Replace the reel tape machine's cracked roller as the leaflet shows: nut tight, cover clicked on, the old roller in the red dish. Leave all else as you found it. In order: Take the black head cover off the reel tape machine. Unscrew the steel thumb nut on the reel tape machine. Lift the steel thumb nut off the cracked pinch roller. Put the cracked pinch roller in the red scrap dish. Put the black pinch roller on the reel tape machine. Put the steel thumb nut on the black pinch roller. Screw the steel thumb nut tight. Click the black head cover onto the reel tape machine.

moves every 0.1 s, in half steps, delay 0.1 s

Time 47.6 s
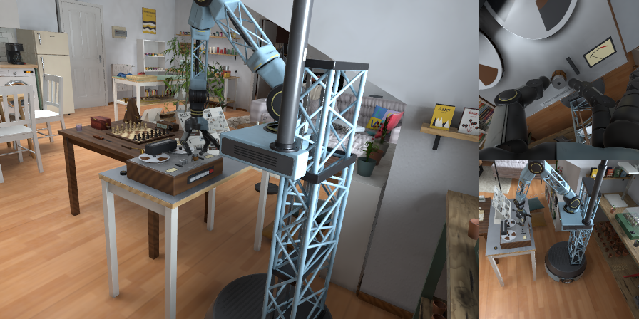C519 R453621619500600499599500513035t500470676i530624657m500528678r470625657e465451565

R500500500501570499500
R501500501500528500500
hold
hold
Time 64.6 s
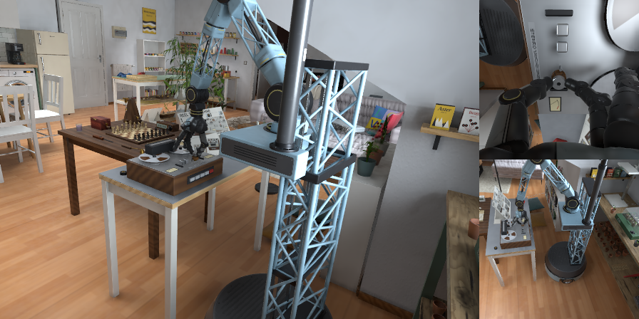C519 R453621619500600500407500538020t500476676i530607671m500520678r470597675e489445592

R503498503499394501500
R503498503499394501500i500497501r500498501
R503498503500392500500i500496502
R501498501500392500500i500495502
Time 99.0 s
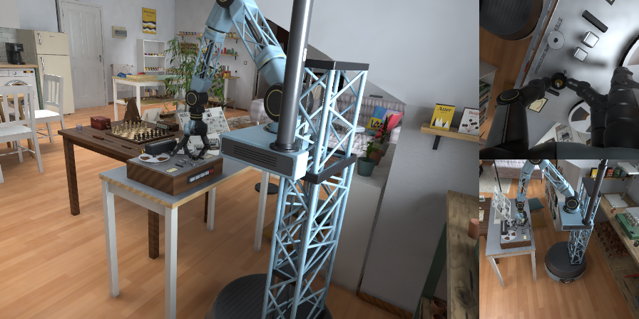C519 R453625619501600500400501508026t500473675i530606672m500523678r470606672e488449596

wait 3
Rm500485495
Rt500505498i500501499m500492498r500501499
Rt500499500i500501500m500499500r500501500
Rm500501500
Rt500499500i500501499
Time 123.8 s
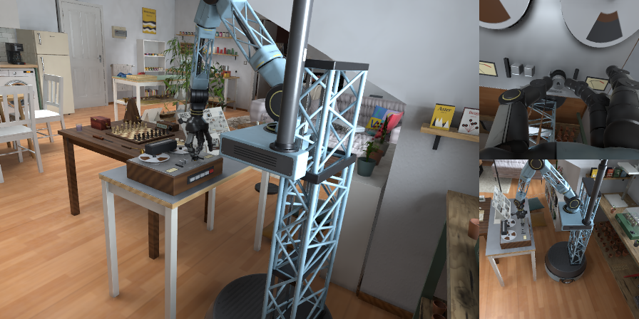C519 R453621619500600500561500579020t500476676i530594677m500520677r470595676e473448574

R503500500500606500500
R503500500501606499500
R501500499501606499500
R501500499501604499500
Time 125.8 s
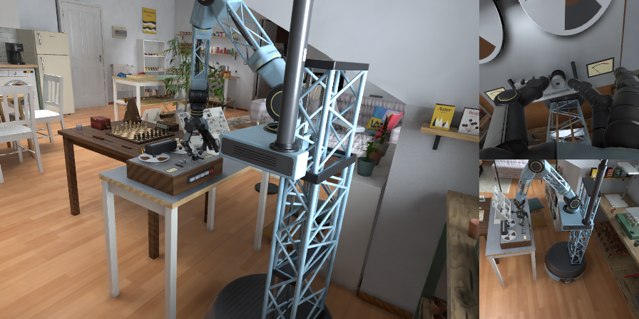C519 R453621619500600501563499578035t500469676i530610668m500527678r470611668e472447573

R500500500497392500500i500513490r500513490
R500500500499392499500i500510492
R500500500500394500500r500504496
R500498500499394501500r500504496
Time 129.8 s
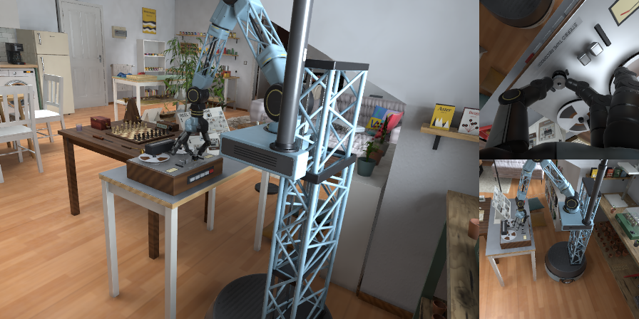C519 R453621619499600500400500503020t500477675i530606671m500521677r470604672e492446596

R503500503501606499500i500495503r500493504
R501500501501606499500i500497501
R503500503500608500500i500497501
R503500503500608500500
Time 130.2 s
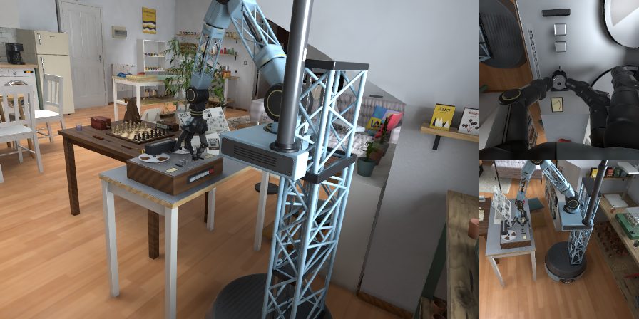C519 R453621619500600500435500576020t500477675i530602673m500521677r470598676e485446588

R503500503500606500500i500495502
R504500501499606499500i500495502
R504500501500608497500
R503500500501608499500i500497501
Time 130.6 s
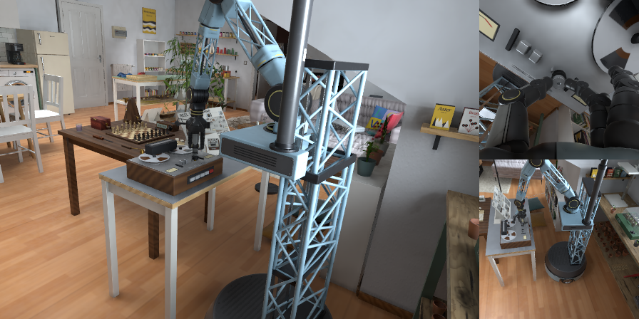C519 R453621619500600500511500599020t500476675i530597675m500520677r470597676e478446580

R503500500501608499500
R503500500500606500500
R503500500500606500500
R503500500501608499500
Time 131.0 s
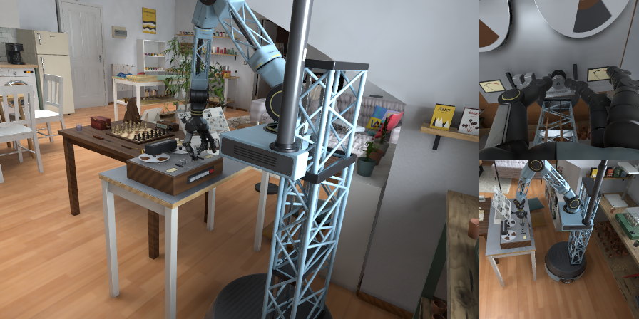C519 R453621619500600500581501559020t500476675i530595676m500519677r470597676e470448572

R503500500501608499500
R500500500500604500500
R500500500500600500500
R500500500501566499500
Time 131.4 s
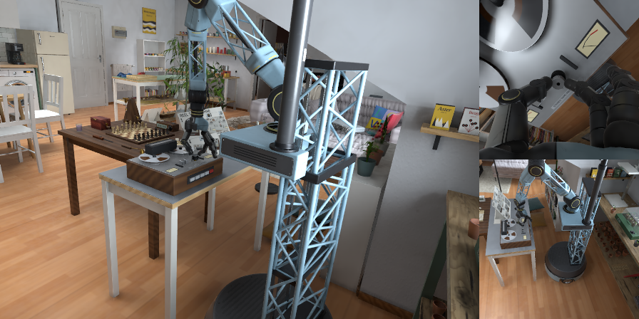C519 R453621619500600500598500482020t500476675i530595676m500520677r470597676e462452562

R500500500501524499500
hold
hold
Rt500511496m500485494
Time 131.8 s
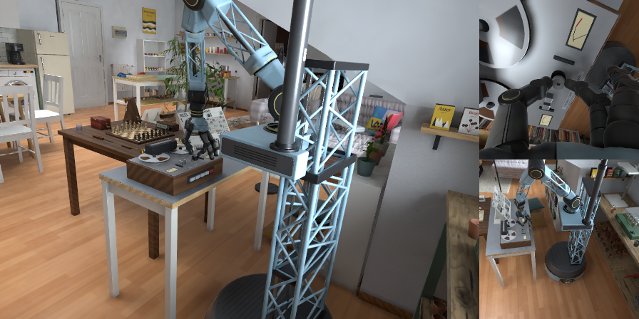C519 R453621619500600500596500472020t500476675i530595676m500520677r470597676e461453560

R501500501500498500500t500505499m500494498
R501500501500496500500t500499500m500500501
R500500500500488500500m500501500
R500500500500454500500t500499500
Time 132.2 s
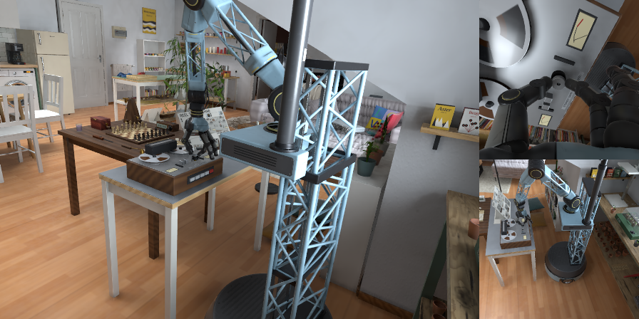C519 R453621619500600500597500476023t500474676i530595676m500521678r470597676e461453561

R500500500500416500500t500499500m500500499
R501500501500398500500t500498500m500501500
R501500499497394500500t500496500m500504500
R501500499497392500500t500496500m500503500
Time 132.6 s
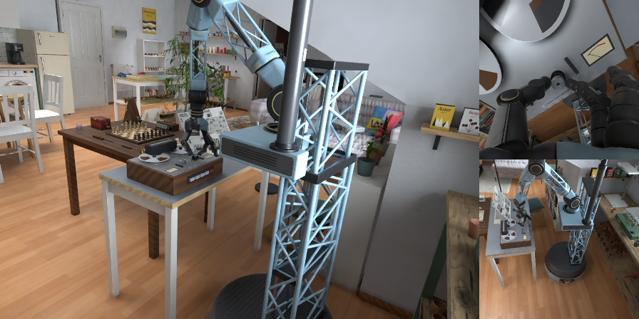C519 R453622619500600500589500546027t500472676i530595676m500523678r470597676e468449569

R500498500500392500500
R500498500500392500500t500499500i500512494m500502500r500511494
R500500500499394501500i500520489m500503500r500516490
R500500500499394501500i500518490r500516490
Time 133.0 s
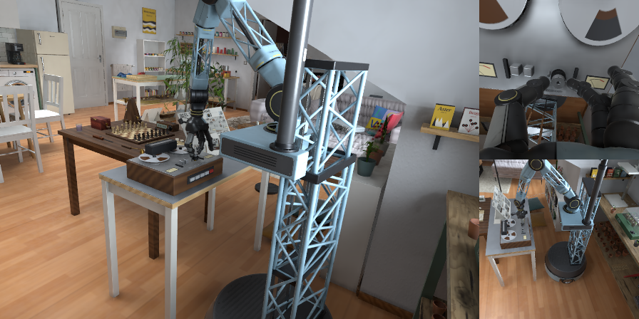C519 R453622619500600500526500596033t500470676i530604671m500526678r470605671e476447578

R500500500499394501500i500516490r500514490
R499498499500394500500i500512491r500513490
R500500500500394500500i500509492r500510492
R501500501499394499500i500506495
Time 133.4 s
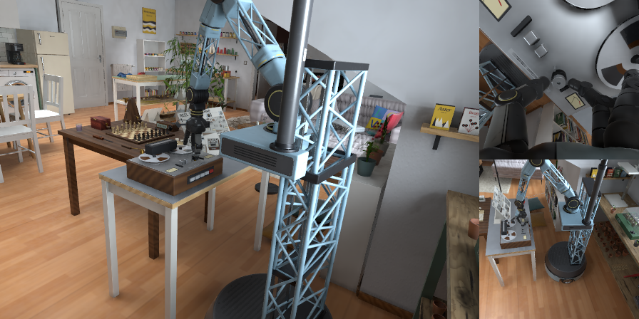C519 R453621619500600501447499585034t500470676i530621660m500527678r470621660e483446586

R501500501497394500500r500503497
R500500500499394501500
R501500499499392501500
R501500499500392500500
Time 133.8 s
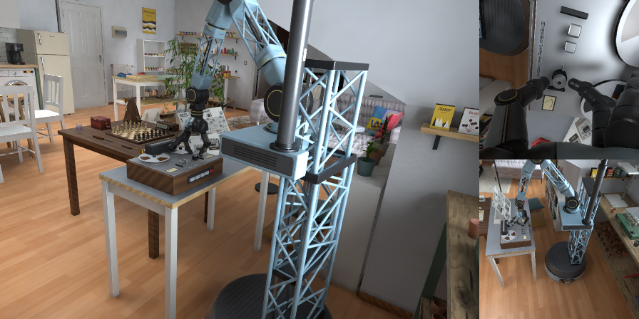C519 R453621619500600500402500518034t500470676i530625657m500528678r470624657e490446594

R500500500500394500500
R500500500499394501500
R501500501499394501500
R501500501500394500500
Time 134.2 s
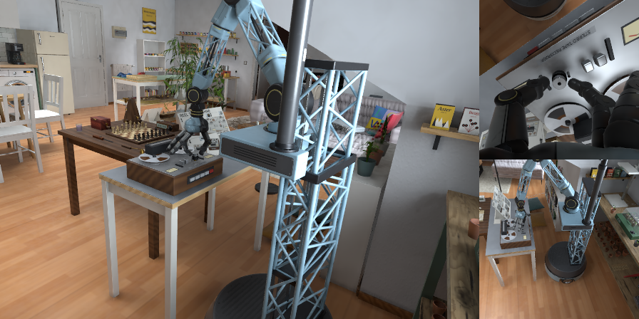C519 R454621619500600500420500439034t500470676i530625657m500528678r470624657e498447602

R500500500500394500500
R499500499499394501500
R500500500499394501500
R500500500500396500500
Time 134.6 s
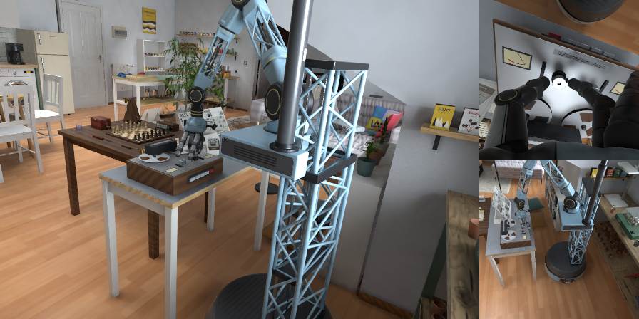C519 R454621619500600500491500400034t500470676i530625657m500528678r470624657e506450611

R500500500500402500500
R500500500499434501500
hold
R500500500501498501500
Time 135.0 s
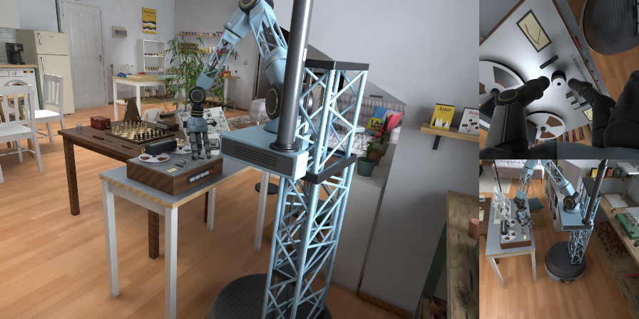C519 R454622619500600499539499408034t500470676i530625657m500528678r470624657e512453617

hold
R500498500500500500500
R500500500
hold
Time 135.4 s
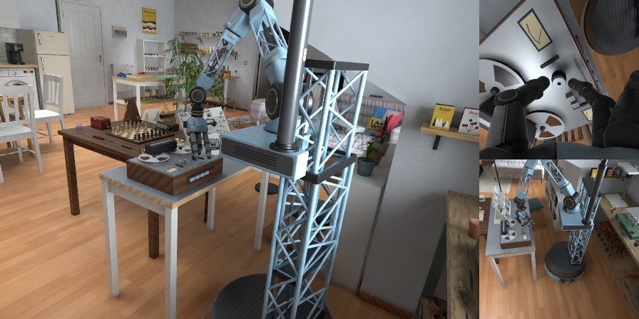C519 R453621619500600500539500408034t500470676i530625657m500528678r470624657e512453616

Rt500501500
R500500500500502500500t500504500m500496500
Rt500508500m500493500
R500500500500504500500t500510500m500490500
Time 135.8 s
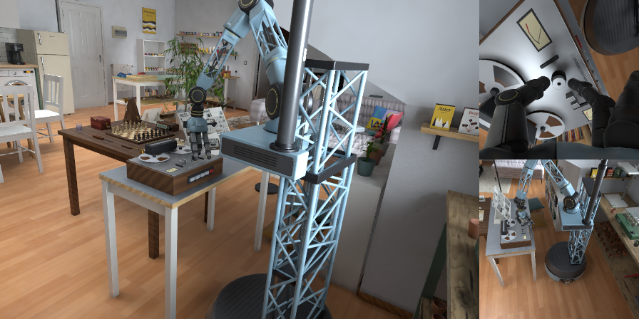C519 R453622619500600500539500408031t500471676i530625657m500526678r470624657e512453616

Rt500506498i500499501m500491497r500499502
R500498500500502500500t500517493i500496503m500474488r500496504
R500500500500506500500t500529486i500493506m500457475r500493506
R500500500500536500500t500534482i500492507m500451469r500493506
